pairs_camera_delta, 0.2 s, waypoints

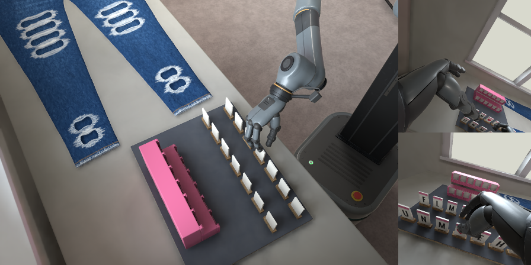R 181 32 950, 8 83 55, -92 28 -29, 17, tips 17 30 124, 25 63 125, 6 64 125, -13 40 67. L 412 90 566, -76 -11 64, 48 -77 43, 96, tips 17 13 122, 29 -106 124, 6 -107 125, -18 -107 121. Camera 946, -4 -51 -86

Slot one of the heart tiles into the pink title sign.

R: position x=+1 y=+9 z=+16 rotation rx=+0.0 ry=+0.0 rz=+0.1 grip=-9 thumb thumb_x=+0 thumb_y=+4 thumb_z=+0 index index_x=-1 index_y=-6 index_z=+0 middle middle_x=+0 middle_y=-5 middle_z=+0 ring ring_x=+0 ring_y=+0 ring_z=+0 | L: position x=+0 y=+0 z=+0
